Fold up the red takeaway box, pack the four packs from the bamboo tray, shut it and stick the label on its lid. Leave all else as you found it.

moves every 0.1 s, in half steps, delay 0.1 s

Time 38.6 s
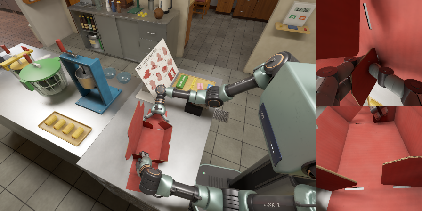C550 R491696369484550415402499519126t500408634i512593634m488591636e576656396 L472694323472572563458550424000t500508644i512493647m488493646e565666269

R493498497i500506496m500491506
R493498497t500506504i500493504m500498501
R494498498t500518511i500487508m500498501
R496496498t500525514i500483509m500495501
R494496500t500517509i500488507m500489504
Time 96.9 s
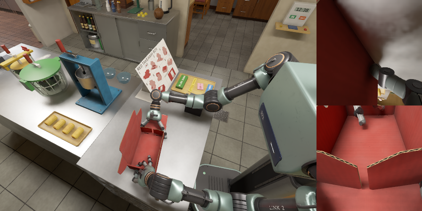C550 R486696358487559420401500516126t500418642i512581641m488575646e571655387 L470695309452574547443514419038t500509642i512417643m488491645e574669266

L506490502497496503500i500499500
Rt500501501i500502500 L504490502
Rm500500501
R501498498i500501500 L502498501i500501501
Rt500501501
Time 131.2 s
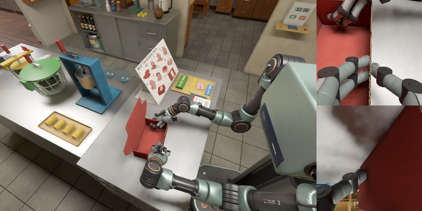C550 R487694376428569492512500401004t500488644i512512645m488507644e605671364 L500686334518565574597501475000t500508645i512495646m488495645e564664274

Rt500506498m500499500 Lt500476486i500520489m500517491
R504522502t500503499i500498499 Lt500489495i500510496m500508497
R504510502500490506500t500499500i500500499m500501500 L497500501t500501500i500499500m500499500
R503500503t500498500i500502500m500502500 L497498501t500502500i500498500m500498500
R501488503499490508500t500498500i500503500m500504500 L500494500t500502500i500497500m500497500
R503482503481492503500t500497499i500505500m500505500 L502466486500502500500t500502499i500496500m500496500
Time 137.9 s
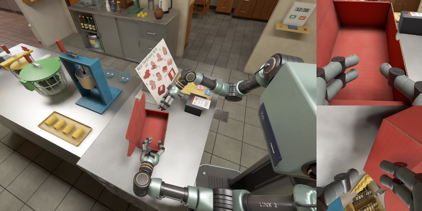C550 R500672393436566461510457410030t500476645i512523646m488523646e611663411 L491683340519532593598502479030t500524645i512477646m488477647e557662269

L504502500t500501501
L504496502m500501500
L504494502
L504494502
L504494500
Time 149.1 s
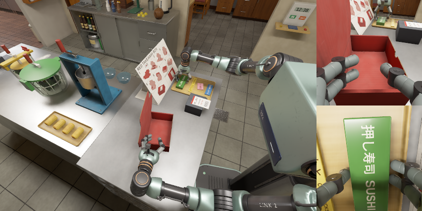C550 R543694476500600500409500541057t500464646i512538646m488536646e615638440 L491672339520531593598500479030t500525646i512477646m488478647e557662268

Ri500495500
Rt500502500i500499500m500498500
Rt500506499i500497500m500495500
Rt500507499i500496500m500494500
Rt500507498i500495499m500494499
Ri500494499
Rt500507499m500494499
R502494496
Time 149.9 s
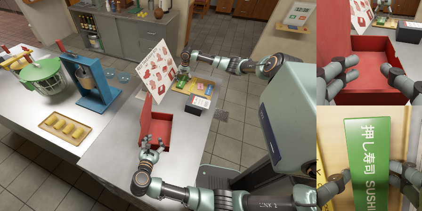C550 R543694476500600500409500541052t500466645i512535646m488535646e615638440 L491672339520531593598500479030t500525646i512477646m488478647e557662268

R502490496
R503486499
R503480499
R501460498
R499430497
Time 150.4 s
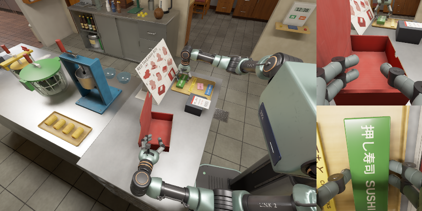C550 R543691476500600500409500541051t500466645i512535646m488534646e615637441 L491672339520531593598500479030t500525646i512477646m488478647e557662268

R501408498
R502402496
R503398497497500503500
R503398499491500507500
R503416499488500508500
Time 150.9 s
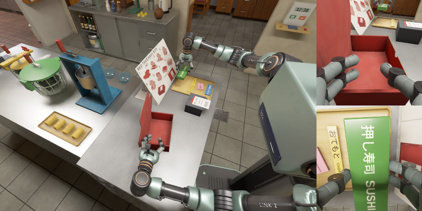C550 R542668476498600499409499541051t500466645i512535646m488534646e616627446 L491672339520531593598500479030t500525646i512477646m488478647e557662267

R503460497
R503488497
hold
hold
hold
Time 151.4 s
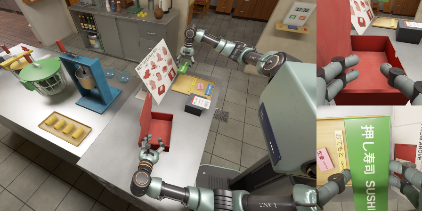C550 R542660476495600494409498541051t500466645i512535646m488534646e616621449 L491672339520531593598500479030t500525646i512477646m488478647e557662267

hold
R503498497
hold
R503498497
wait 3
B497507497
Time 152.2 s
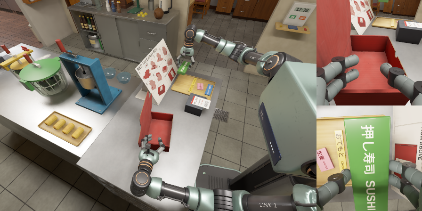C550 R543660476496600494409498541051t500466645i512535646m488534646e617621449 L491672339520531593598500479030t500525646i512477646m488478647e557662267

B491518492
B484532486
B479542481
B475550478
B473555475
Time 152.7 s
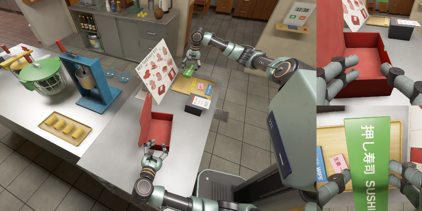C550 R552661467495600494410499544051t500466645i512535646m488534646e625621437 L495672332523531592597500476030t500525646i512477646m488478647e559662257

B473556475
B475552477
B478547479
B483537483
B488526488
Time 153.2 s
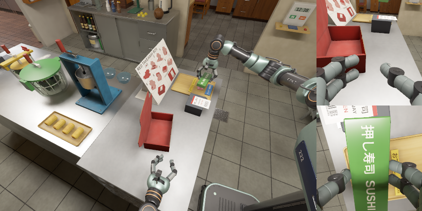C550 R574660439495600495415498552051t500466645i512535646m488534646e642622406 L505672310531531590594501467030t500525646i512477646m488478647e561662233

B493513494
hold
hold
hold
hold
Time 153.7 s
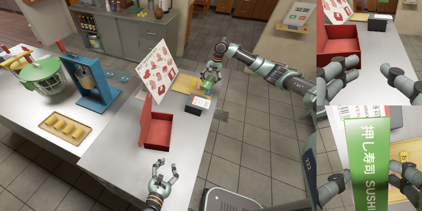C550 R577661436495600495416498554051t500466645i512535646m488534646e646622398 L506672308533531589594500465030t500525646i512477646m488478647e561662227

hold
hold
hold
hold
hold
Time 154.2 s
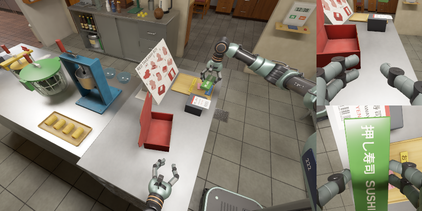C550 R578660435495600495416498554051t500466645i512535646m488534646e647621398 L506672307533531589594500465030t500525646i512477646m488478647e561662227

hold
R470490464501496509500
R438484431499490517500
R422484416500488522500
R422486420502490520500
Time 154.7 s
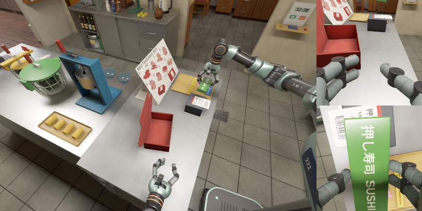C550 R569659427487599494414492550051t500466645i512535646m488534646e645624397 L506672307533531589594501465030t500525646i512477646m488478647e561662227

R421492420507490520500
R421496420510488517500
R425502419514488514500
R423506419516490513500
R423508419518490514500
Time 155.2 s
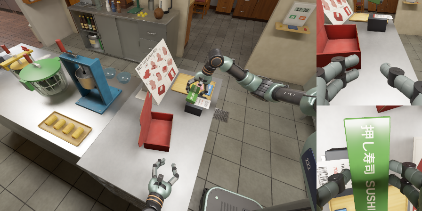C550 R547659406472596501412474539051t500466645i512535646m488534646e633638389 L506672307533531589594500465030t500525646i512477646m488478647e561662227

R421508418520490515500
R423510419519490512500
R421512418518490509500
R422514420513490505500
R422518420508490501500
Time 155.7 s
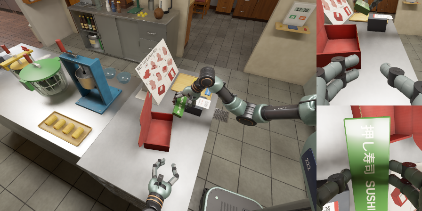C550 R526662385462592512412460526051t500466646i512535646m488534646e612656364 L506672307533531589594500465030t500525646i512477646m488478647e561662227

R424524423500490494500
R423528425494488489500
R422530427489488485500
R429530432489488485500
R459516457493492491500
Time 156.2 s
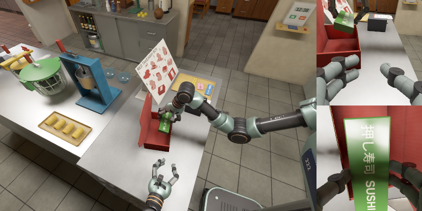C550 R505670365470595505407469518051t500466646i512535646m488534646e590654340 L506672307533531589594500465030t500525646i512477646m488478647e561662227

R487504484497498497500
hold
hold
hold
hold
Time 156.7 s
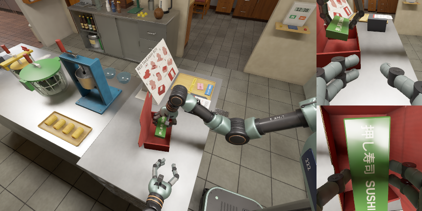C550 R501672362472596503405472516051t500466646i512535646m488534646e585651336 L506672307533531589594500465030t500525646i512477646m488478647e561662227

R502498501
R501498503
hold
hold
hold
R498504499498500484500
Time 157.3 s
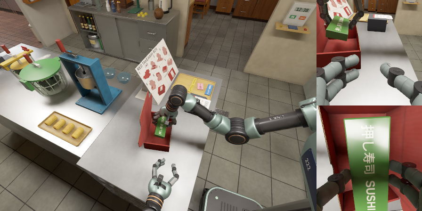C550 R501672362472596503405472516051t500466646i512535646m488534646e585651337 L506672307533531589594500465030t500525646i512477646m488478647e561662227

R496512500498500469500
R491520501498498462500
R491528501497498466500
R491542501498500480500
R490556503499500493500
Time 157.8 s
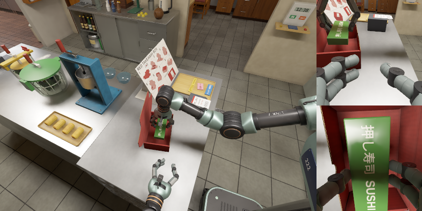C550 R500677362497600500401497516051t500466646i512535646m488534646e576639339 L506672307533531589594500465030t500525646i512477646m488478647e561662227

R493564501
R493558501
R497544501
R500528500
R503512499
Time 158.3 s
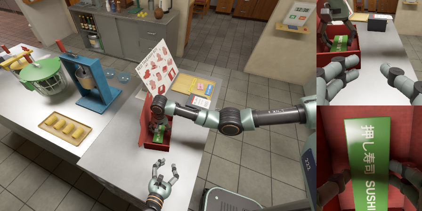C550 R497692363500600499401500516051t500466646i512535646m488534646e574636340 L506672307533531589594500465030t500525646i512477646m488478647e561662227

hold
hold
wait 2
R503496497
hold
hold
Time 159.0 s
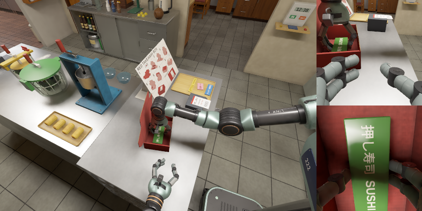C550 R497695363500600500401500516051t500466646i512535646m488534646e574636340 L506672307533531589594500465030t500525646i512477646m488478647e561662227

hold
Rt500504500i500497500m500498500
R503496497t500501500i500499500m500499500
R503494499t500498500i500502500m500502500
R504488500502500501500t500497500i500503500m500503500
R506456500502500505500t500496500i500504500m500504500
R510428497502500512500t500494500i500505500m500505500
R514422497502500520500t500495500i500503500m500503500
R519432497501500529500
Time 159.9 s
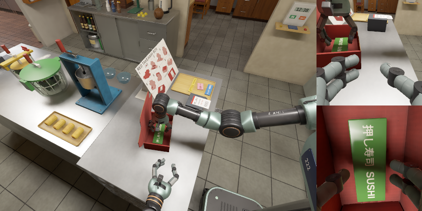C550 R498686363495600501401495516060t500462646i512539647m488538646e576640339 L506672307533531589594500465030t500525646i512477646m488478647e561662227

R534440512505502530500
R552444532507502531500
R567458553508504523500
R579472571510506517500
R580482578509508510500
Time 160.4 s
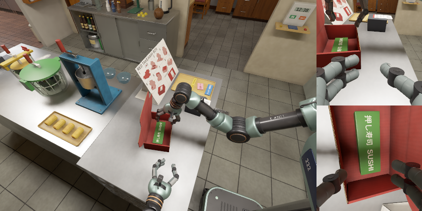C550 R506672367471596505406471516064t500459646i512540647m488540646e591654341 L506672307533531589594500465030t500525646i512477646m488478647e561662227

R583486582507508505500
R582490584503508499500
R581496581500508496500
R581500583497508490500
R581502583495506487500
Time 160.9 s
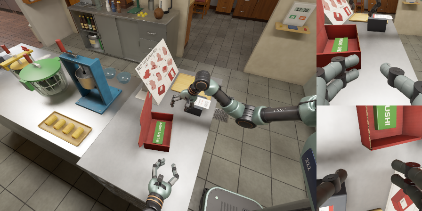C550 R529668391467594513409465522064t500459646i512540647m488540646e612656364 L506672307533531589594500465030t500525646i512477646m488478647e561662227

R579502580491506485500
R582502584491508485500
R581504581492508484500
R579504580492508484500
R579504580493508486500
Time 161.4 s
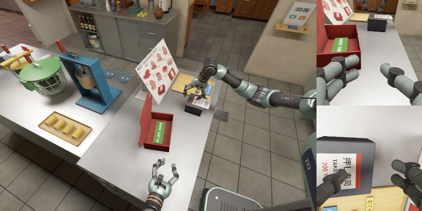C550 R550670413481598508407479530064t500459646i512540647m488540646e631643385 L506672307533531589594500465030t500525646i512477646m488478647e561662227

R580506578493508486500
R580508578495506487500
R581514581494506489500
R578518578496508490500
R578520578499508491500
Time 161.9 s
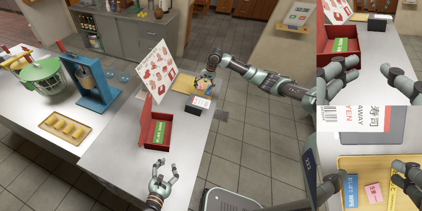C550 R571673435493600502407493537064t500459646i512540647m488540646e643630394 L506672307533531589594500465030t500525646i512477646m488478647e561662227

R579524576499506493500
R579524576499506493500
R556516553500506496500
R524504521
R504498500
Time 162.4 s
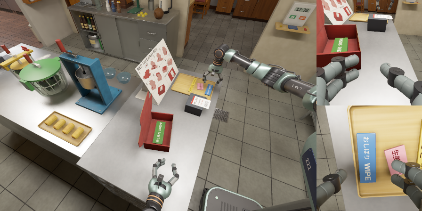C550 R590679455499600499410500543064t500459646i512540647m488540646e645625397 L506672307533531589594500465030t500525646i512477646m488478647e561662227

hold
hold
hold
hold
hold
hold
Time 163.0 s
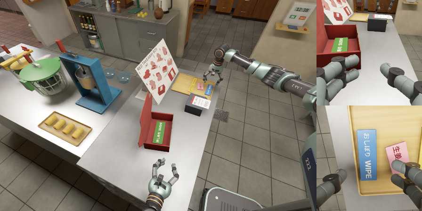C550 R591679456500600500410500543064t500459646i512540647m488540646e645625397 L506672307533531589594500465030t500525646i512477646m488478647e561662227

R485516505499500497500t500494500i500506500m500506500
R469538513498502495500t500486500i500514500m500515500
R457548515498502495500t500484500i500516500m500516500
R458546513499500493500m500512500
R468542509
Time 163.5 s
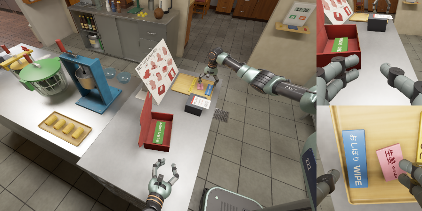C550 R585687459503600498410503544091t500445646i512553647m488553647e631629394 L506672307533531589594500465030t500525646i512477646m488478647e561662227

R479534504500500496500
R493526501
R497520497i500501500
R502512496
Rm500501500
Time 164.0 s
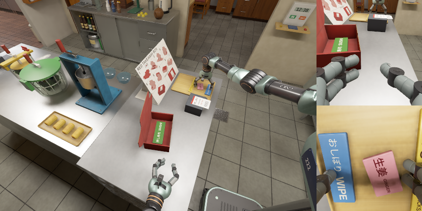C550 R580695460505600497410506544097t500442646i512556647m488556647e616626393 L506672307533531589594501465030t500525646i512477646m488478647e561662227

hold
hold
R498504499503500499500t500502500i500499500m500499500
R494502500505500498500t500506500i500497500m500496500
R494502498506500496500t500509501i500495501m500494501
R497504497506500496500t500509501i500495501
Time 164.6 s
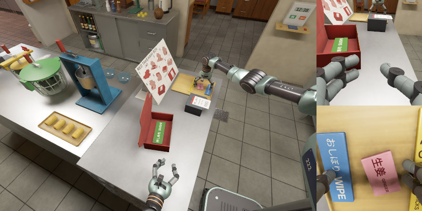C550 R580695461506600499410506544096t500442645i512554647m488555647e615626392 L506672307533531589594501465030t500525646i512477646m488478647e561662227

R500504496503500497500t500508500m500495500
Rt500507500i500496500
Rt500506500m500497500
Rt500498500i500500499m500503500
hold
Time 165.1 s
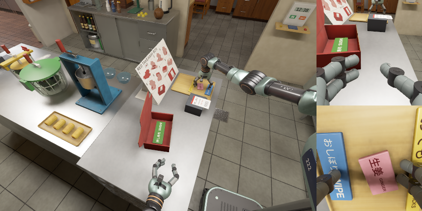C550 R579695461508600502410506544084t500449646i512552647m488548647e615627392 L506672307533531589594501465030t500525646i512477646m488478647e561662227

R506502496t500502500i500496500m500500499
R514490493500500504500i500497501m500497500
R523478490500500511500t500507500i500494501m500494500
R532480485500500515500t500507500i500494501m500494500
R536490480499500517500i500495500m500495500
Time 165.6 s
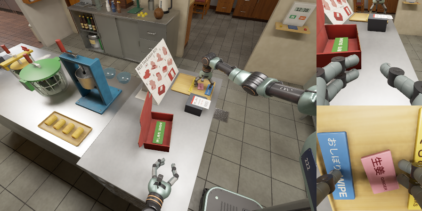C550 R581694460505600502410504544081t500451646i512549647m488548647e622630392 L506672307533531589594500465030t500525646i512477646m488478647e561662227

R524504484499498513500t500497500i500501500m500502500
R508510492
R498508495499500502500
hold
hold
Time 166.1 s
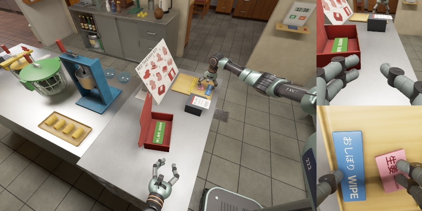C550 R585694458497600502410496543078t500452646i512547647m488547647e635632393 L506672307533531589594500465030t500525646i512477646m488478647e561662227

hold
R498502499t500504500i500496500m500496500
R493502501t500504500
Ri500495500m500495500
R498504499502500501500i500498500m500498500
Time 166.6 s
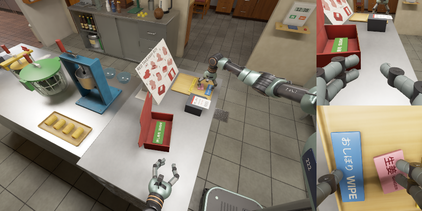C550 R584694458496600501410496543075t500453645i512545647m488545647e634632393 L506672307533531589594501465030t500525646i512477646m488478647e561662227

Rt500507500i500496500m500496500
Rt500507500i500496500m500496500
Rt500507500
Rt500499500i500499500m500501500
Ri500501500
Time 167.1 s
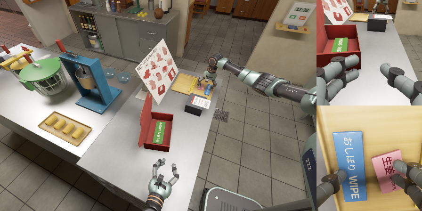C550 R584694458496600502410495543066t500458645i512542647m488541647e634632393 L506672307533531589594501465030t500525646i512477646m488478647e561662227

Rt500495500i500503500m500504500
R498502499t500495500i500504500m500504500
R496502500i500504500m500504500
R496502500t500495500i500504500
R498500499m500502500
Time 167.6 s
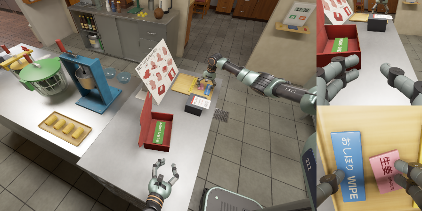C550 R583694459496600502410496543073t500455645i512544646m488545647e632632393 L506672307533531589594500465030t500525646i512477646m488478647e561662227

R504482500t500498501m500501500
R513462499498500499500i500499500m500499500
R537452500498500495500t500501500
R551454502499498493500t500502500
R539472501
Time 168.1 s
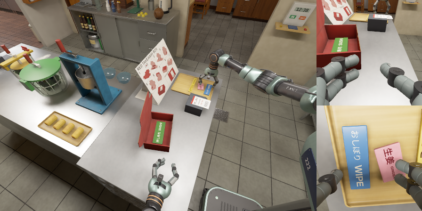C550 R588687460499600501410498543076t500453646i512545646m488545647e635630394 L506672307533531589594500465030t500525646i512477646m488478647e561662227

R516488498498500499500t500502500
Rt500501500
hold
R501502498t500504500i500496500m500496500
R506520500t500512500i500488500m500488500
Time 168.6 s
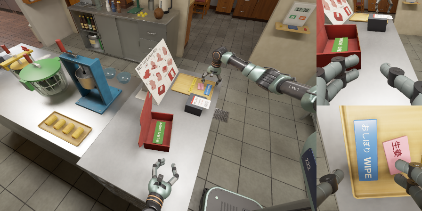C550 R591685460500600500410500543074t500454646i512545646m488545647e639628396 L506672307533531589594500465030t500525646i512477646m488478647e561662227

R512540503i500488500m500488500
R510544502t500512500i500488500m500488500
R504534500t500502500i500498500m500498500
R499522497t500506499i500495499m500495499
R500518496t500501500i500499500m500499500
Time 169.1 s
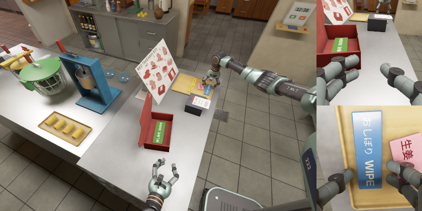C550 R592694461500600500410500543048t500467645i512532647m488532647e636630394 L506672307533531589594500465030t500525646i512477646m488478647e561662227

Rt500504500i500497500m500497500
R499518497t500506500i500496500m500496500
Rm500496499
Rt500506499i500496499m500496499
R496516498t500505500m500498500
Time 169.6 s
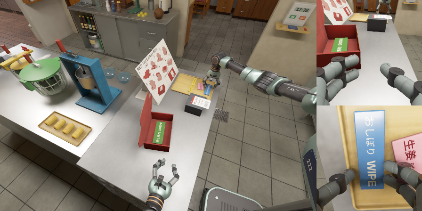C550 R593694461501600500410501543041t500470644i512528646m488528646e635630394 L506672307533531589594501465030t500525646i512477646m488478647e561662227

R496508500t500506500i500498500m500498500
R494500500i500498500m500498500
R494494500t500506500i500498500m500498500
R498490499t500506500i500497500m500497500
R503492499t500497501i500502501m500502501
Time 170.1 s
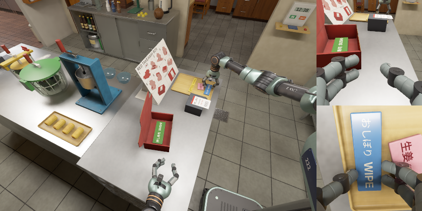C550 R592694461500600500409500542032t500476644i512525646m488525646e635630394 L506672307533531589594500465030t500525646i512477646m488478647e561662227

R504502495i500502501
R502510494
R502512496m500501500
hold
Rt500498501
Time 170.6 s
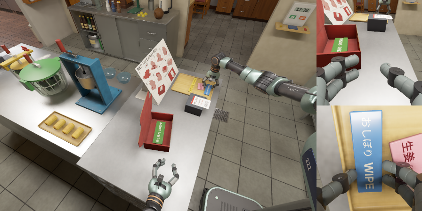C550 R592696461500600500410500543036t500474645i512527647m488527647e636630394 L506672307533531589594500465030t500525646i512477646m488478647e561662227

hold
Rt500497501
Rt500498501i500497500m500497500
Rt500502500
R501504498t500505499i500495499m500496499
Ri500496499
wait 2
R501504498
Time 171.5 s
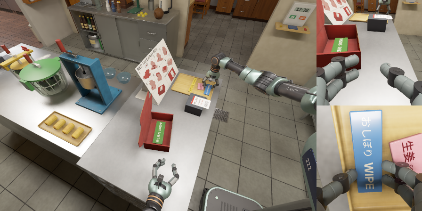C550 R592696461500600500410500543035t500474645i512526647m488526646e635630394 L506672307533531589594500465030t500525646i512477646m488478647e561662227

hold
hold
R501502498t500502500i500498500m500498500
R501500498t500500499i500499500m500500501
R501498498t500498500i500502500m500502500
R501498498t500498500i500503500m500503500
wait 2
Rm500500499
